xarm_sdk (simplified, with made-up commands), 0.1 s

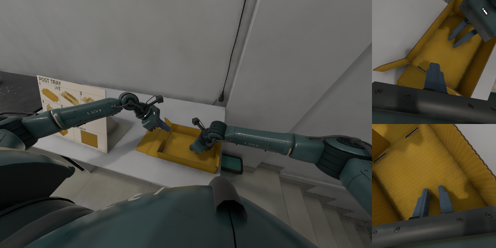R 448 67 18, 20 41 -89, 90 -43 0, 20. L 463 201 98, 20 -56 -80, -94 -35 0, 0. Base. Camera 105 19 536, 67 17 -72, 25 -97 0
right.set_servo_cartesian([447.7, 67.3, 17.8, 179.8, -26.9, 64.5])
right.set_gripper_position(155)
left.set_servo_cartesian([462.9, 200.6, 98.1, 179.7, -36.9, -69.6])
left.set_gripper_position(0)
base.move(0.0, 0.0, 0.0)

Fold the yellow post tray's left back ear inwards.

right.set_servo_cartesian([446.4, 65.0, 3.8, 180.1, -25.8, 64.3])
left.set_servo_cartesian([518.3, 212.1, 96.9, 179.7, -36.8, -66.7])
base.move(0.0, -0.1, 0.0)
